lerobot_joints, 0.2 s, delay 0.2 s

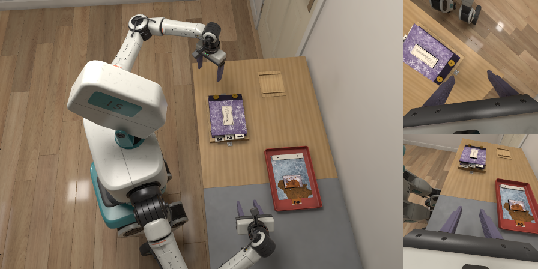R joints 1 63 14 112 -77 88 -52, 397 -301 908, 19 64 -74, 96 -29 0, 54. L joints 97 54 -86 93 -85 100 -112, 488 309 948, 0 0 -100, -48 88 0, 100. Torso joints 304. Base. Camera 108 -504 2193, 17 39 -91, 93 -37 1
{"right_j1.pos": 1.2, "right_j2.pos": 62.6, "right_j3.pos": 13.9, "right_j4.pos": 112.2, "right_j5.pos": -76.7, "right_j6.pos": 88.3, "right_j7.pos": -51.8, "right_grip.pos": 42, "left_j1.pos": 97.0, "left_j2.pos": 53.9, "left_j3.pos": -85.7, "left_j4.pos": 92.7, "left_j5.pos": -85.4, "left_j6.pos": 99.9, "left_j7.pos": -111.8, "left_grip.pos": 78, "t1.pos": 304.0, "forward.pos": 0.0, "left.pos": 0.0, "turn_left.pos": 0.0}

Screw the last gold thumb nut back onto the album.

{"done": true}
